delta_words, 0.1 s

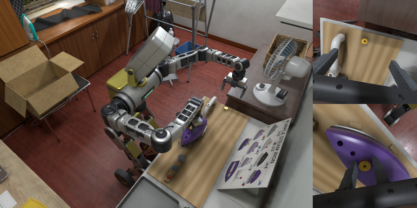R 199 972 705, 0 100 0, -36 0 93, 32. L 466 895 922, 0 100 0, 81 0 -58, 110. Base. Camera 1065, 0 74 68, 100 0 0

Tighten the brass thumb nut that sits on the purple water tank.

R right 1 ccw 29 L right 0 B500500500
